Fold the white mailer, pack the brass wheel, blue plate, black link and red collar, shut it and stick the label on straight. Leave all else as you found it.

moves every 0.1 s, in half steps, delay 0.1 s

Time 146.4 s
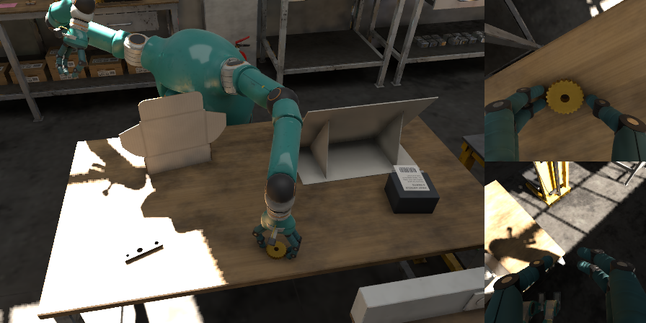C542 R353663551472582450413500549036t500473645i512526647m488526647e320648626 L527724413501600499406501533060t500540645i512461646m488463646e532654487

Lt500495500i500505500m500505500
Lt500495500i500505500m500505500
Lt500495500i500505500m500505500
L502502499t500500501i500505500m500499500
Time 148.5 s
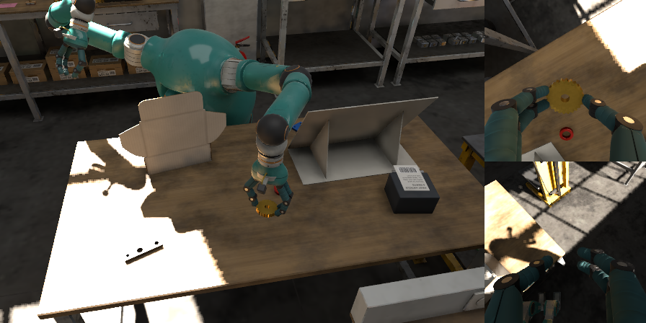C542 R353663551472582450413500549036t500473645i512526647m488526647e320648626 L519688423498600492406501535048t500534645i512469646m488469647e543642498

L431438579484506508500
L433440580484506508500
L431438579485506509500
L431438579486506509500
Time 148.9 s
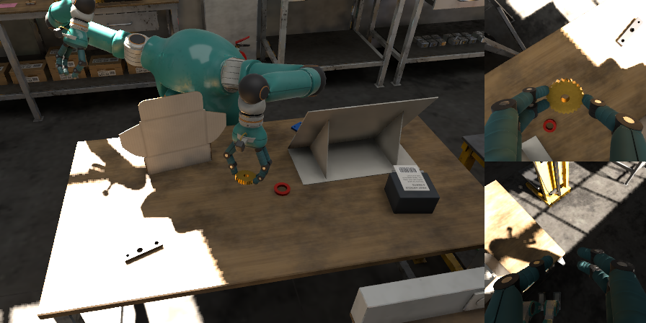C542 R353663551472582450413500549036t500473645i512526647m488526647e320648626 L504674440492597478408501539048t500534645i512469646m488469647e554645506

L431440579486506509500
L431440579485506509500
L431440579484506508500
L431438579484508508500e481484487
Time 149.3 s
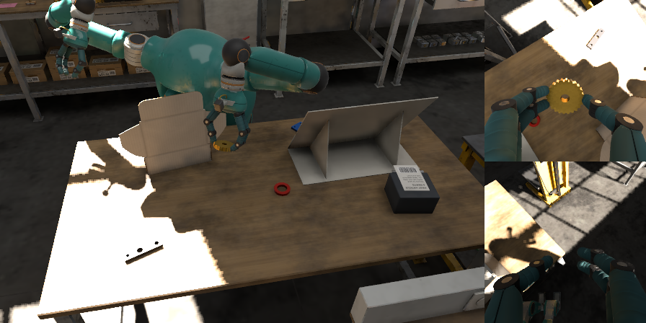C542 R353663551472582450413500549036t500473645i512526647m488526647e320648626 L490661457484593467409500542048t500534645i512469646m488469647e555644508

L431438579485508509500
L433442578486506509500
L433440575484506508500
L441446567485506507500
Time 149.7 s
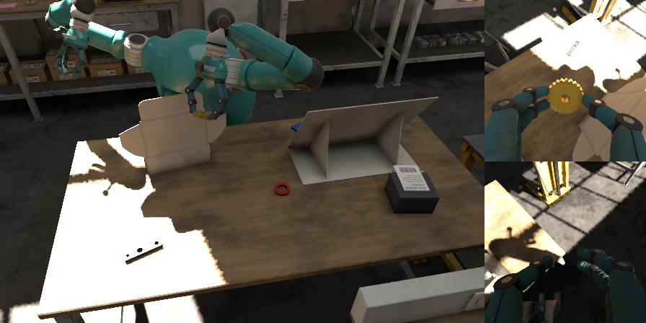C542 R353663551472582450413500549036t500473645i512526647m488526647e320648626 L475648474477587457412500547048t500534645i512469646m488469647e550639505

L454458552489504505500
L470474534494502505500
L487488515
hold
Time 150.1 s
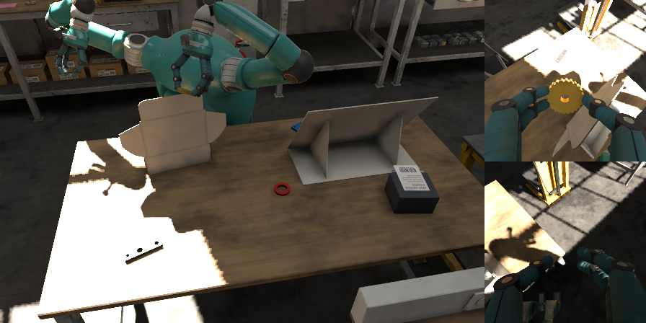C542 R353663551472582450413500549036t500473645i512526647m488526647e320648626 L465639486472582450413500549048t500534645i512469646m488469647e542632503

hold
hold
B499499502
B496496510
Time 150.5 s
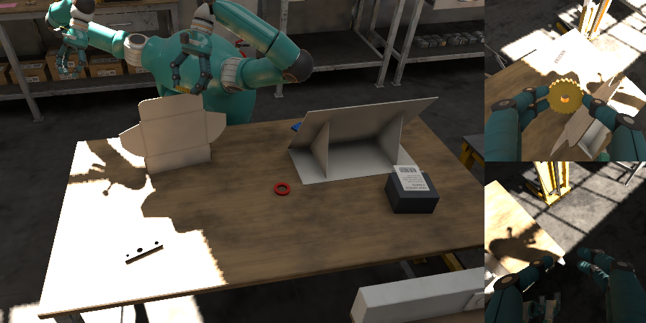C542 R353663551472582450413500549036t500473645i512526647m488526647e320648626 L464638486471582450413500549048t500534645i512469646m488469647e542632503

B491491522
B485485535
B480480546
B477476556
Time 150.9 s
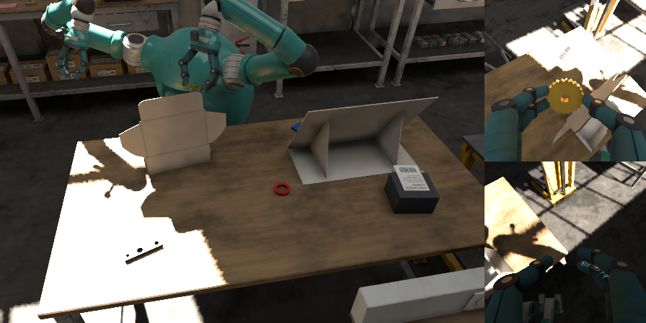C542 R356663549476582448409500542036t500473645i512526647m488526647e318648623 L472639493475582449409499543048t500534645i512469646m488469647e547632513

B474473564
B472470571
B470468575
L496498502499500498500 B469467577
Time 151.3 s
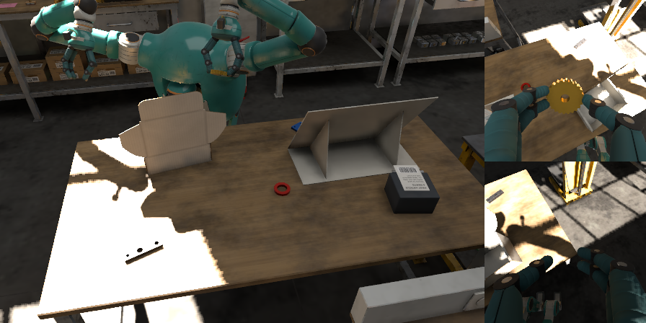C542 R364663546486582444403500524036t500473645i512526647m488526647e312648611 L489639514486582445403499524048t500534645i512469646m488469647e558632546

B469467577
B470467575
B472469571
B474472565
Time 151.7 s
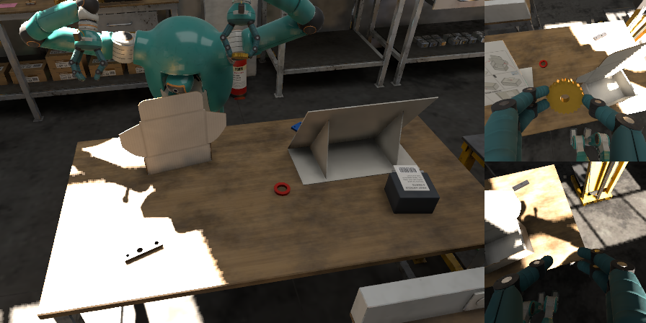C542 R373663545500582443400500501036t500473645i512526647m488526647e308648596 L502638541499582443400500501048t500534645i512469646m488469647e562632589

B477476557
B480480548
L502500499 B485485537
B490490526
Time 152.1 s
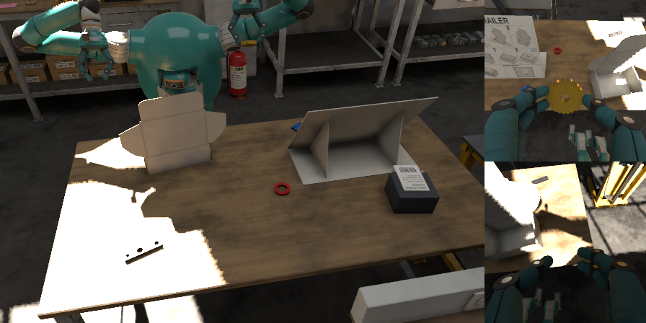C542 R380663545509582443401500485036t500473645i512526647m488526647e308648584 L508638563509582443401500485048t500534645i512469646m488469647e559632621

B495495513
hold
hold
hold
